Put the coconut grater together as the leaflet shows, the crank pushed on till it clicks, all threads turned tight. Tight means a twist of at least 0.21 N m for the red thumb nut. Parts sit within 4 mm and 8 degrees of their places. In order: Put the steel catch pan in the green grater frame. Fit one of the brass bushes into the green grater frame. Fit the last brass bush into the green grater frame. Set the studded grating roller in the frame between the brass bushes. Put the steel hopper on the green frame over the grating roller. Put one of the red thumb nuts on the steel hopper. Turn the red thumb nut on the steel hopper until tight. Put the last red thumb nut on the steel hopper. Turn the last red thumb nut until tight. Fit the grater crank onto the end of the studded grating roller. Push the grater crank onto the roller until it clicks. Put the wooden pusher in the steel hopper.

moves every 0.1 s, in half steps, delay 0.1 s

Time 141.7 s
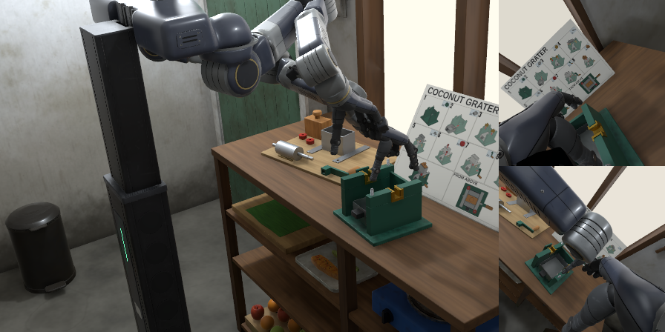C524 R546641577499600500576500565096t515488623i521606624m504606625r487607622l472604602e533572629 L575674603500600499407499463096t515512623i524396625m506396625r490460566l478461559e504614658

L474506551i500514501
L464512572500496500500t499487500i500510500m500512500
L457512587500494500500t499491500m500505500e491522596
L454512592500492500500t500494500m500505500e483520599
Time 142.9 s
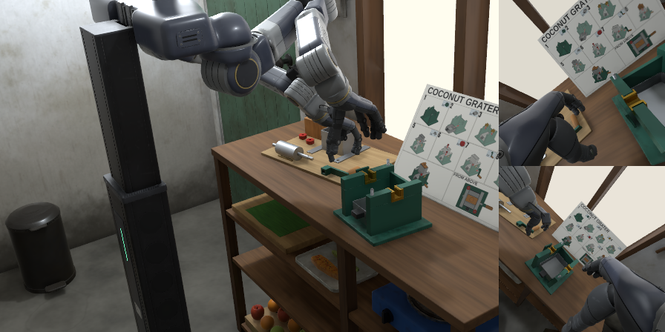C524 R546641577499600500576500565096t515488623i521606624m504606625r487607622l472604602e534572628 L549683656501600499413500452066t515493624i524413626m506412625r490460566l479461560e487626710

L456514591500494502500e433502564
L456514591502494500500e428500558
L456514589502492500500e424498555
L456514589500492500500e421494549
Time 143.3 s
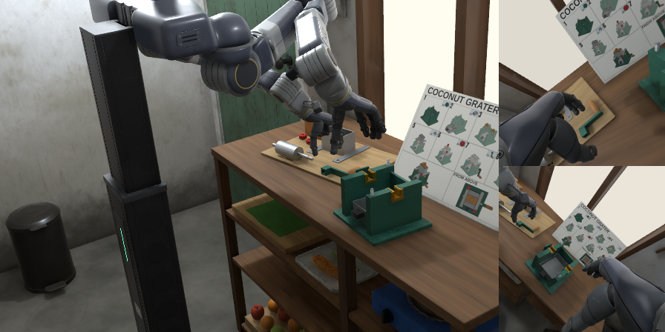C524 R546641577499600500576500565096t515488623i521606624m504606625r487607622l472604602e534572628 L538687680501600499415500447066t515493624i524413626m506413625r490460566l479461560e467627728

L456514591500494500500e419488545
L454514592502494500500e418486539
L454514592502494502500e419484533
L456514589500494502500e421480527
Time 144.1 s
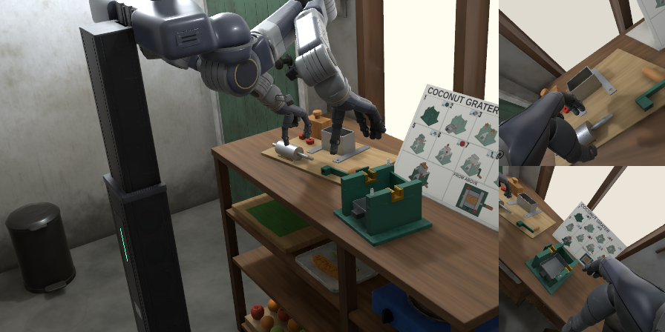C524 R546641577499600500576500565096t515488623i521606624m504606625r487607622l472604602e534572628 L520693718500600499420500439066t515493624i524413626m506413625r490460566l479461560e434621740

L470508556502494500500e462482504
L485504530e482492502
hold
hold
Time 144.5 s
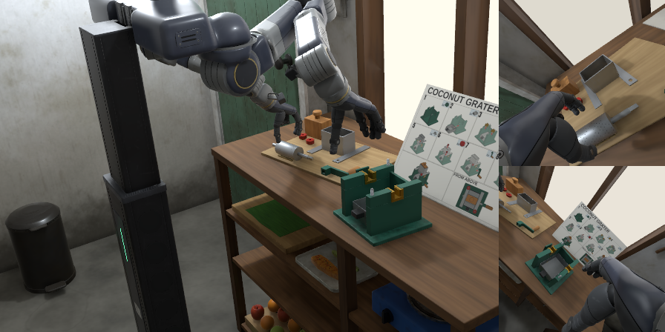C524 R546641577500600500576501565096t515488623i521606624m504606625r487607622l472604602e534572628 L515695728501600500422500437066t515493624i523413626m506413625r490460566l479461560e425617741

hold
L498498498
hold
L498508498
L500526496
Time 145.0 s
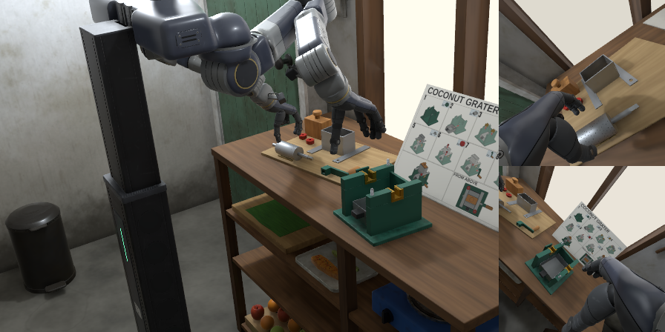C524 R546641577500600500576500565096t515488623i521606624m504606625r487607622l472604602e533572628 L515695729501600500422500437066t515493624i523413626m506413625r490460566l479461560e425617741

L501540494
L502548496500502502500
L500544498
L498532498500500500500
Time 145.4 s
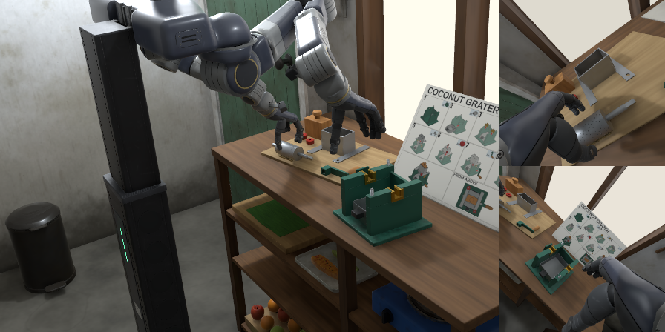C524 R546641577500600500576500565096t515488623i521606624m504606625r487607622l472604602e533572628 L515703728500600500422500437066t515493624i523413626m506413625r490460566l479461560e426622739

L498516496
L498504498
Le506494503
L500498498
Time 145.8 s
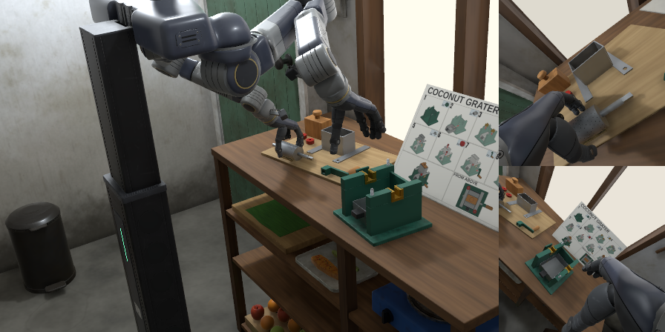C524 R546641577500600500576500565096t515488623i521606624m504606625r487607622l472604602e534572628 L515708728500600500422500437066t515493624i523413626m506413625r490460566l479461560e426625738

Lt500492500i500508500m500508500
Lt500488500i500511500m500512500
Lt500488500i500511500m500512500
Lt500490500i500510500
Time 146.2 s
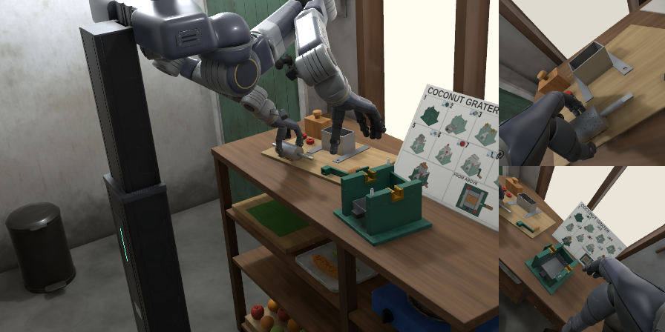C524 R546641577500600500576500565096t515488623i521606624m504606625r487607622l472604602e534572628 L515708728500600500422500437053t515487625i524419626m506419625r490460566l479461560e427625738

Lt501495499i500503499m500503499r500500499l500500499
Lt501482496i499508498m500508497r500500497l500500497
Lt503470491i499514496m499514495l501500497
Lt503469491i499515497m499515495r500500497
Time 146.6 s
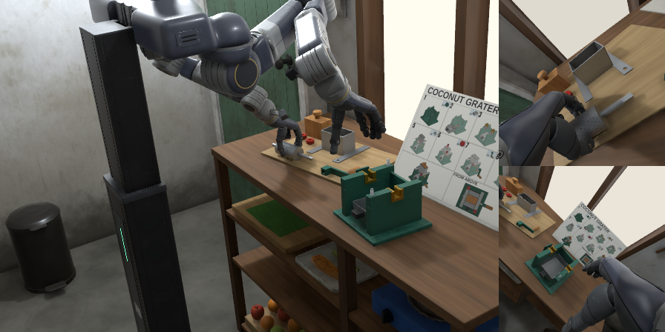C524 R546641577499600500576501565096t515488623i521606624m504606625r487607622l472604602e534572628 L515708728500600500422500437043t515481624i524424625m506424625r490460564l479461557e427625738

Lt503467490i498518496m499518495r500500497l501499498
Li498519496l501500498
Lr500500497l500500498
Lr500500497l500500498
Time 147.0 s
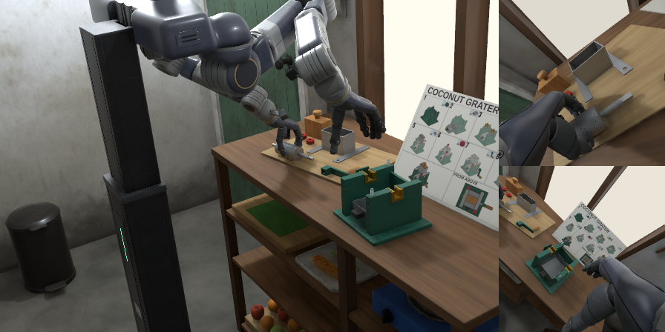C524 R546641577500600500576501565096t515488623i521606624m504606625r487607622l472604602e534572628 L515708728500600500422500437042t515481624i523424625m506425625r490460561l479461555e427625738

hold
Lr500499497l500499498
hold
L500498496
Lr500499499l500499499
hold
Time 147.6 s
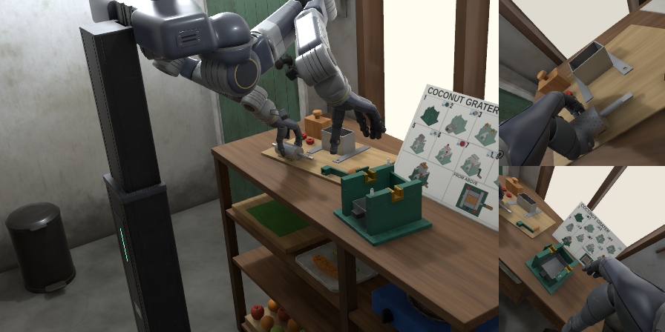C524 R546641577500600500576500565096t515488623i521606624m504606625r487607622l472604602e534572628 L515708728500600500422500437042t515481624i523425625m506425625r490459557l479459552e427625738

hold
L500474496t502467490r499499499l500499499
L501448492500502500500
L513430472498504498500e514466515
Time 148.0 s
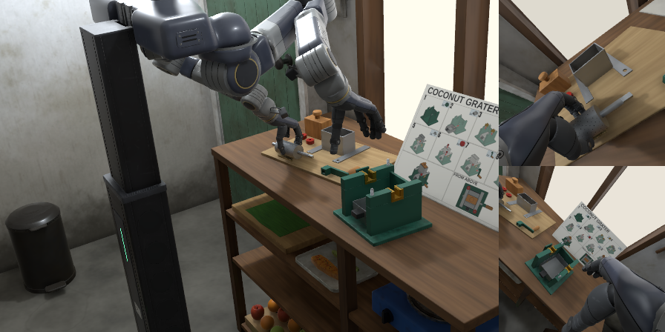C524 R546641577499600500576501565096t515488623i521606624m504606625r487607622l472604602e534572628 L515703727500600500422499438042t515481624i523425625m506425625r490458556l478458551e426622739

L524424447498506498500e534470512
L536438424496506500500e555490504
L542460409496506500500i499517497r500499500e572510494
L543472403496506500500e579518487
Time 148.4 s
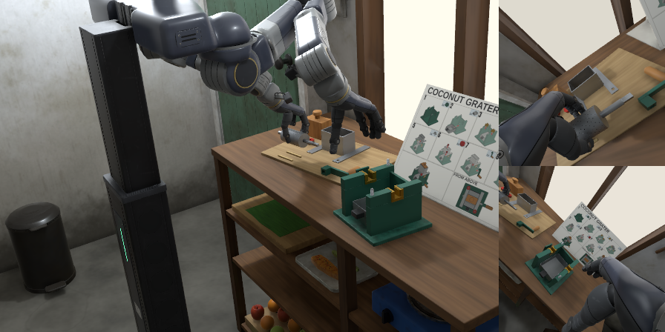C524 R546641577500600500576501565096t515488623i521606624m504606625r487607622l472604602e534572628 L523691712500600497419498441042t514481624i523425625m506425625r490458556l478458551e437620740

L544472405498506500500e583516483
L544472407498508500500t503468490m500516495e586512476
L544472407496508500500t503469491i498516496e585510470
L542472407496506500500t503470491m500515495e585508464
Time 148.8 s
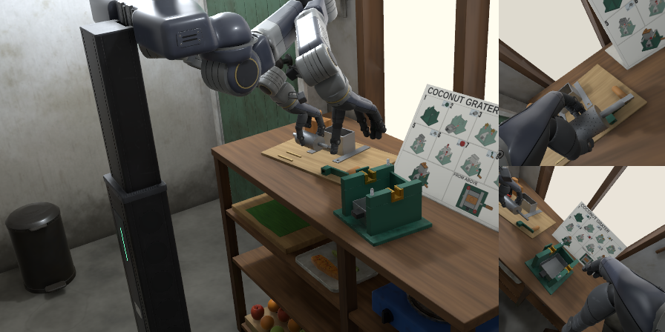C524 R546641577500600500576501565096t515488623i521606624m504606625r487607622l472604602e534572628 L532687694499600495416496445042t514481624i524425626m506425625r490457556l478458551e451623737

L542470405496506500500t503471492i498515497e586504460
L544470405496506498500e583500454
L544470407496506498500e581498447
L544472407496508500500e576494443
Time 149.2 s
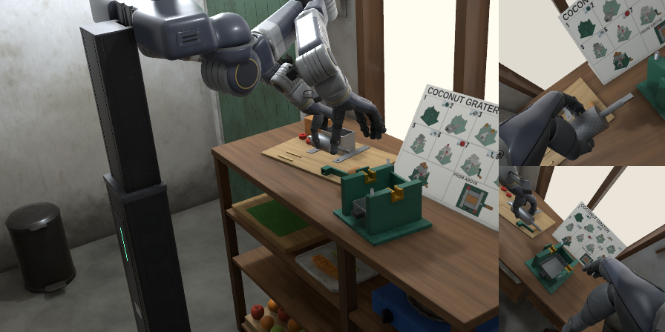C524 R546641577500600500576500565096t515488623i521606624m504606625r487607622l472604602e534572628 L543680670498600491414494450042t515481624i523425626m507425625r490457556l478458551e474624725

L542472409496508500500e572492440
L542470409498506498500e569488434
L542470407498506498500e565484430
L544470407496506500500e558482427
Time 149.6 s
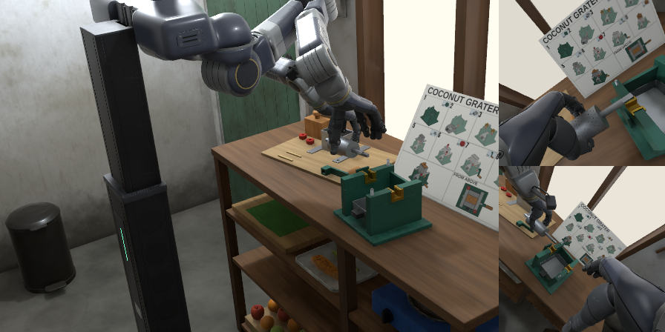C524 R546641577499600500576501565096t515488623i521606624m504606625r487607622l472604602e534572628 L553675649497599490411493455042t515481624i523425626m507425625r490457556l478458551e490621710

L544472409496506500500e552480426
L542472409496508498500e546480422
L542472409496508498500e539480419
L540480409496506500500e533480416
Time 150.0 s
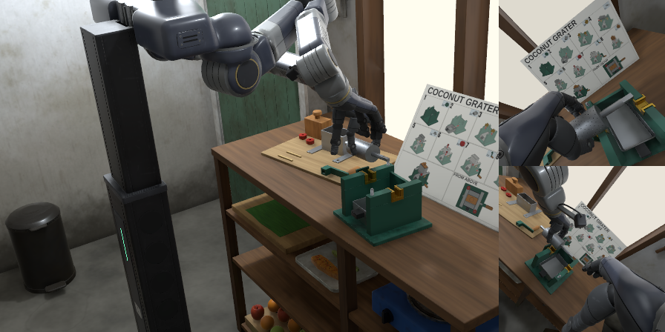C524 R546641577499600500576500565096t515488623i521606624m504606625r487607622l472604602e534572628 L564670628496599487409491460042t515481624i523425626m507425625r490457556l478458551e500617692

L537492417496506500500e525484419
L522516447e510502445
L508536481498504498500e498514480
L500528502498502498500
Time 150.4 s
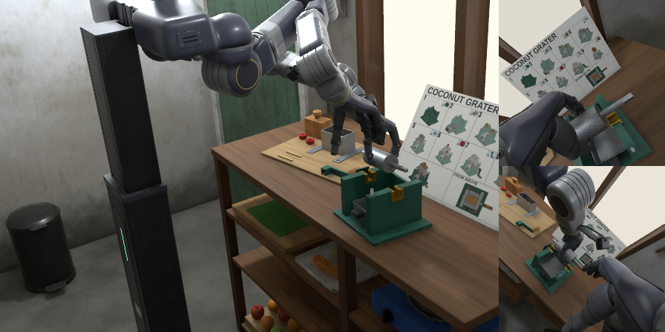C524 R546641576499600500576500565096t515488623i521606624m504606625r487607622l472604602e534572628 L569672615494599485408489463042t515481624i523425626m507425625r490457556l478458551e503616680

hold
hold
hold
hold
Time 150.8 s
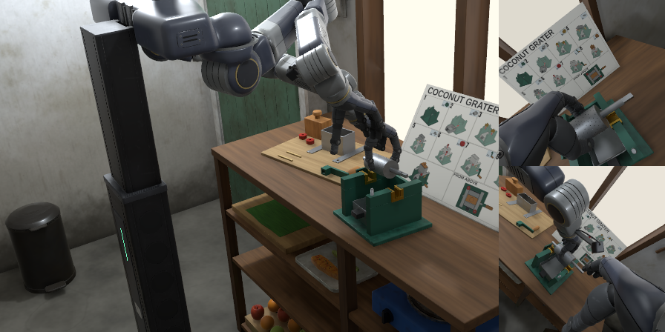C524 R546641577499600500576500565096t515488623i521606624m504606625r487607622l472604602e534572628 L570675616495599485407490464042t515481624i523425626m507425625r490457556l478458551e503618680

hold
L496494502
hold
hold
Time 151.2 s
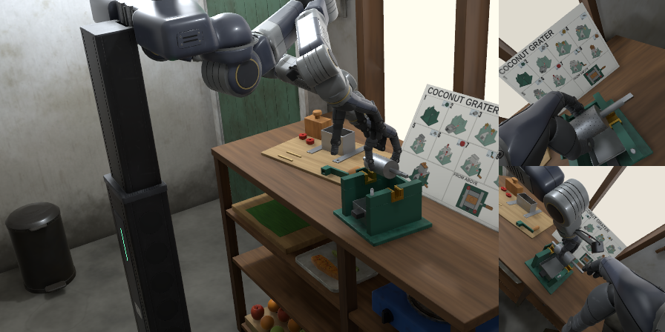C524 R546641577499600500576500565096t515488623i521606624m504606625r487607622l472604602e534572628 L570675616495599485407490464042t515481624i523425626m507425625r490457556l478458551e503618680

hold
hold
L494504503500500502500
L492512505
L494514503498498502500
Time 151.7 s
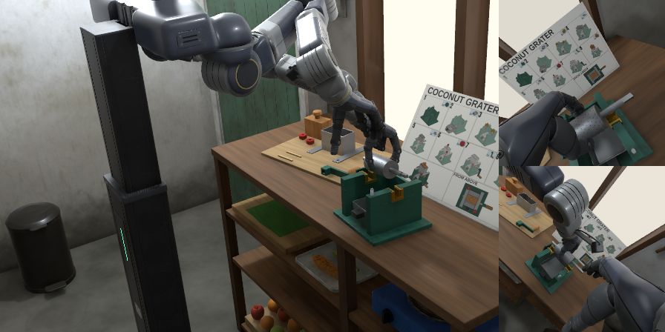C524 R546641577499600500576500565096t515488623i521606624m504606625r487607622l472604602e534572628 L569677616494599485408489464042t515481624i523425626m507425625r490457556l478458551e503619680

L496512504
L494506505500500500500
L495502507
L494504505502500500500
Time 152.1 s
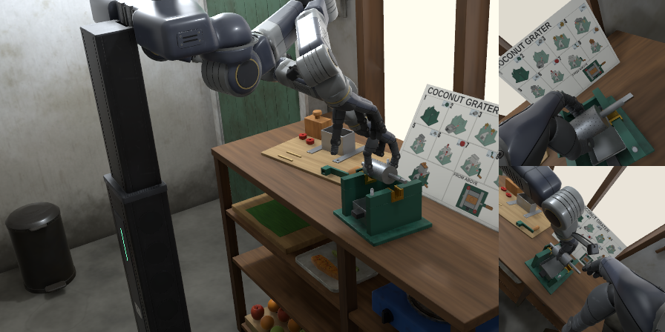C524 R546641577499600500576500565096t515488623i521606624m504606625r487607622l472604602e534572628 L569680617493599484408488463042t515481624i523425626m507425625r490457556l478458551e502620680

L496508500506500501500
L498512498511500505500
L500512496513500507500
L500514496511500505500
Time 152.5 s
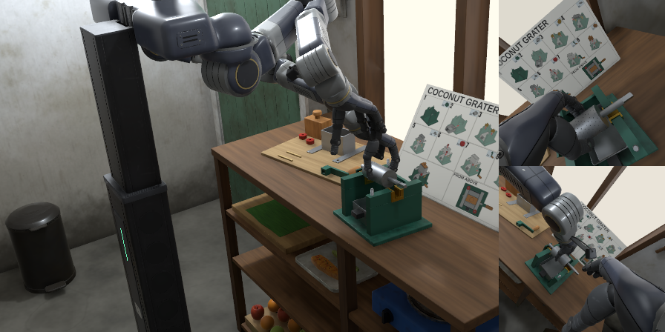C524 R546641577499600500576500565096t515488623i521606624m504606625r487607622l472604602e534572628 L569683616491599490408488462042t515481624i523425626m507425625r490457556l478458551e503620675

L500516498508500503500
L498518498
L496516498502500500500
L496512500
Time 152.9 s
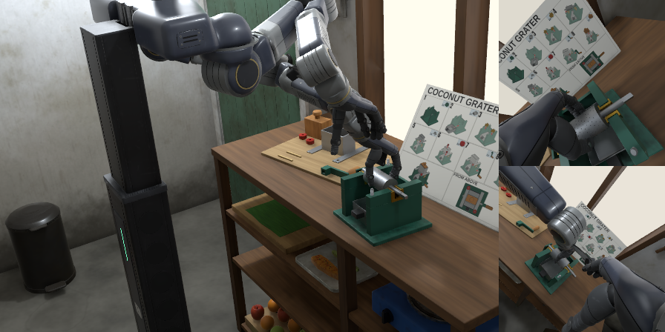C524 R546641577499600500576500565096t515488623i521606624m504606625r487607622l472604602e533572629 L569688616488599495409487462042t515481624i523425626m507425625r490457556l478458551e502621670

L498506500
L498500500
hold
hold
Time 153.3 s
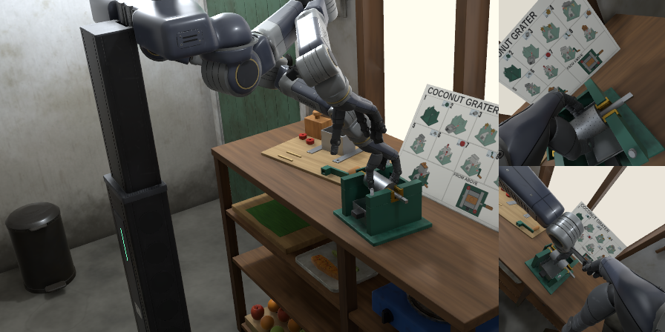C524 R546641577499600500576500565096t515488623i521606624m504606625r487607622l472604602e533572628 L569690616488599495408488462042t515481624i523425626m507425625r490457556l478458551e502621670

L496500500t500485497i500508499m500508498
Lt500499500i500500501m500501500
Lt500501500i500498500m500499500
Lt500502500i500497500m500497500
Lt500503500i500497500m500496500
Lt500507500i500494500m500494500r500501502l500501501
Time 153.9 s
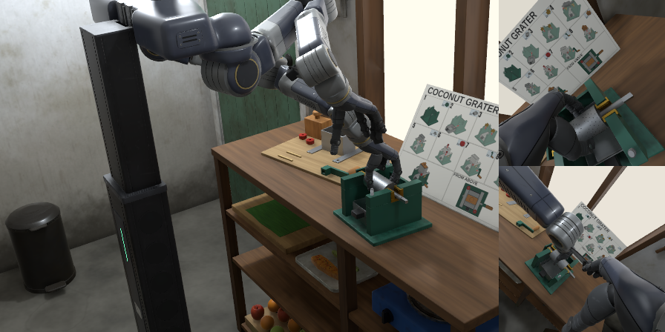C524 R546641577499600500576500565096t515488623i521606624m504606625r487607622l472604602e534572628 L569690616488599495408488462048t515484624i524421626m507421626r490457556l478458551e502621670

Lt500505500i500497500m500496500r500500504l501503503
Lt500502500i500499499m500499500r500501504l501502506
Lr500502506l501502505
Lr500502505l500500502
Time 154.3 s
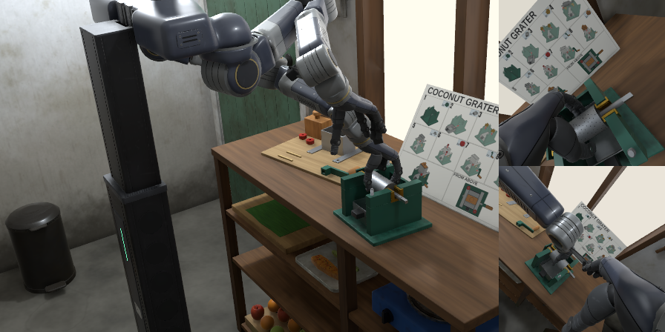C524 R546641577499600500576500565096t515488623i521606624m504606625r487607622l472604602e534572628 L569690616488599495408488462056t515489625i524419625m507418626r490458561l479461556e502622670

Lr500501504l500500502
hold
Lr500500502
L496486502l500500502
L496464502e507480509
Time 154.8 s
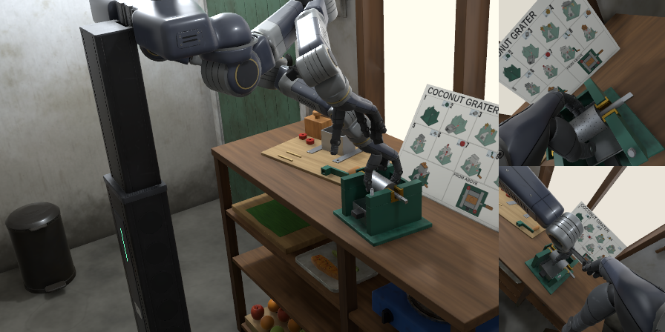C524 R546641577499600500576500565096t515488623i521606624m504606625r487607622l472604602e534572628 L569690616488599496409487462055t515488625i524419625m507418626r490460565l478461558e502621670

L497442508t500508500i500491500m500492500l501500501e510472519
L494424523500498498500m500491500e510470535
L491434549500494498500t500507500
L489464580502494498500
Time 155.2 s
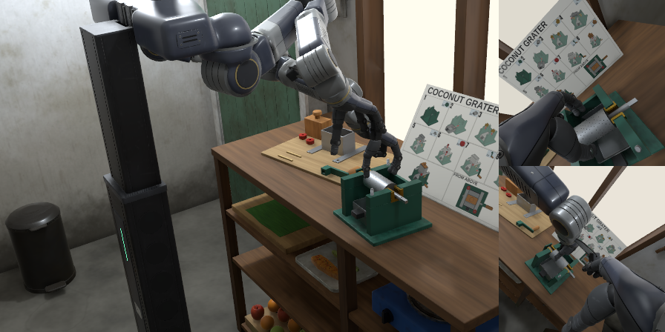C524 R546641577499600500576500565096t515488623i521606624m504606625r487607622l472604602e534572628 L569678618489599495409488461067t515494625i524412625m507412626r490460566l479461559e504616675

L487490598502494498500
L485502604502494498500e475508585
L485506602502494498500e471504582
L485506600502492498500e464508576
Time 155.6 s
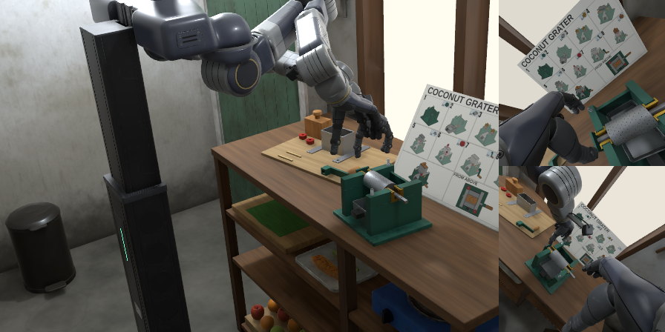C524 R546641577499600500576500565096t515488623i521606624m504606625r487607622l472604602e533572628 L567674638492600496410491456072t515497625i524410625m507410626r490460566l479461559e500617693

L485506600502492498500e460508573
L485504600502494498500e457506569
L485504602502494498500e455504565
L485506602502494498500e452504560
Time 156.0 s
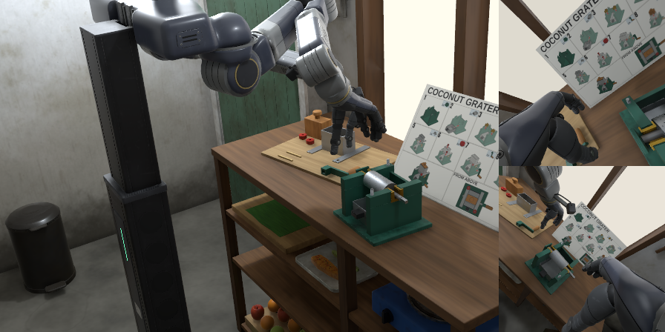C524 R546641577499600500576500565096t515488623i521606624m504606625r487607622l472604602e534572628 L564676664494600497413493451072t515497625i524410625m507410626r490460566l479461559e489619713

L487506600502494498500e452504554
L487504600502494498500e449504550
L487504600502494498500e449502546
L487504600502494498500e448500542
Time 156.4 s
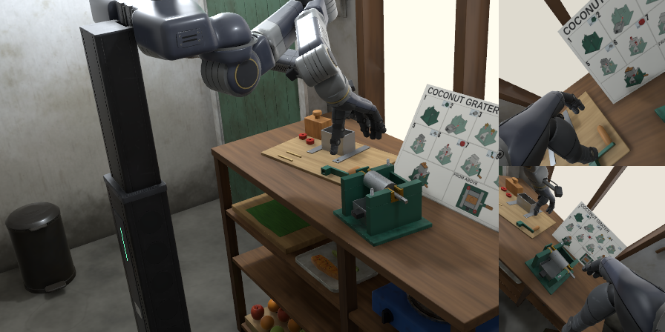C524 R546641577499600500576500565096t515488623i521606624m504606625r487607622l472604602e534572628 L561677687496600497415495447072t515497625i524410625m507410626r490460566l479461559e477619725

L487504600502492498500e450496538
L485504600502492498500e451500532
L487504600502494498500e453500527
L487506600502494496500e458496525
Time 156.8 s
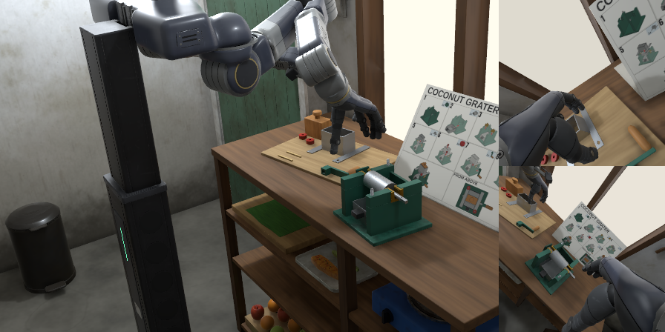C524 R546641577500600500576500565096t515488623i521606624m504606625r487607622l472604602e534572628 L559678706497600498418497443072t515497625i524410625m507410626r490460566l479461559e469619731

L487510598502494498500
L488520592502494498500
L491534567502494498500
L493544531502494498500
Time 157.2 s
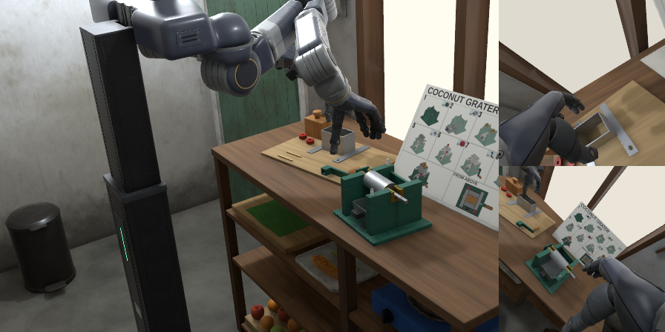C524 R546641577500600500576500565096t515488623i521606624m504606625r487607622l472604602e534572628 L556682731499600499421499439072t515497625i524410625m507410626r490460566l479461559e459621735

L497536506
L498516498
hold
hold
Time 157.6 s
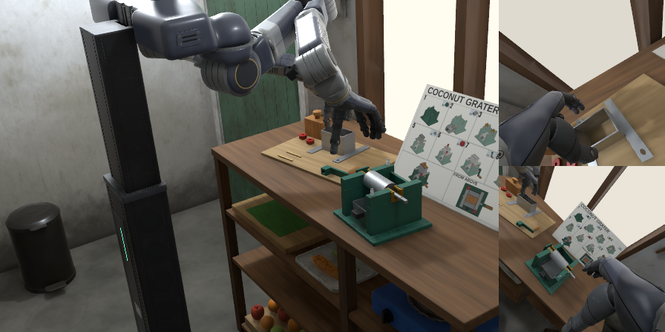C524 R546641577499600500576500565096t515488623i521606624m504606625r487607622l472604602e534572628 L556689733500600499422500437072t515497625i524410625m507410626r490460566l479461559e458624734

hold
L500514500e508500497
L502530498502500500500e509510491
L500540498e509518487
